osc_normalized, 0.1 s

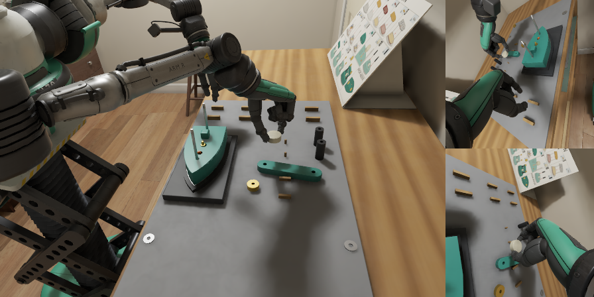R 599 37 83, 15 -14 -98, 70 71 1, 15, tips 15 25 124, 15 67 125, 7 44 66, -10 41 58, -21 40 52. L 427 199 90, 0 0 -100, -68 73 0, 13, tips 15 -28 125, 15 -66 126, 7 -44 73, -9 -40 66, -21 -39 59. Base. Camera 615 -492 442, -19 78 -60, 98 18 -9

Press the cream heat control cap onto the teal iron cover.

[-0.098, -0.023, 0.033, -0.004, 0.001, -0.114, 1.00, 0.000, 0.000, 0.000, 0.000, 0.000, 0.000, 0.000, 0.000, 0.000, -0.003, 0.005, -0.006, 0.000, 0.000, 0.000, 0.000, 0.000, 0.000, 0.000, 0.000, 0.000, 0.74, 0.000, 0.000, 0.000, 0.000, 0.000, 0.000, 0.000, 0.000, 0.000, 0.000, 0.000, 0.000, 0.000, 0.000, 0.000, 0.000, 0.000, 0.000]
